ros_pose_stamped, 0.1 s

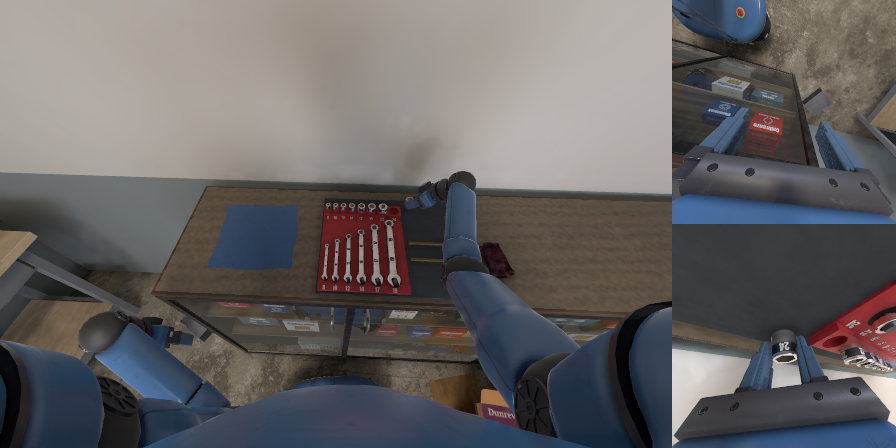R 724 -324 1042, 43 37 -83, -65 76 0, 34. L 278 449 1002, 12 0 -99, 0 100 0, 94. Base. Camera 105 -4 1743, 60 -3 -80, -5 -100 0
right_pose: {position: {x: 0.7239, y: -0.3242, z: 1.0415}, orientation: {x: -0.329, y: 0.898, z: 0.103, w: 0.275}}
right_gripper: {position: 0.0342}
left_pose: {position: {x: 0.2779, y: 0.4493, z: 1.0025}, orientation: {x: 0.002, y: 0.998, z: 0.001, w: 0.061}}
left_gripper: {position: 0.0940}
base: {forward: 0.0000, left: 0.0000, turn_left: 0.000}

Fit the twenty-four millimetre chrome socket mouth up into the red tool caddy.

right_pose: {position: {x: 0.7220, y: -0.3217, z: 1.0648}, orientation: {x: -0.328, y: 0.897, z: 0.103, w: 0.279}}
right_gripper: {position: 0.0248}
left_pose: {position: {x: 0.2778, y: 0.4495, z: 1.0025}, orientation: {x: 0.002, y: 0.998, z: 0.001, w: 0.061}}
base: {forward: 0.0001, left: 0.0000, turn_left: 0.000}
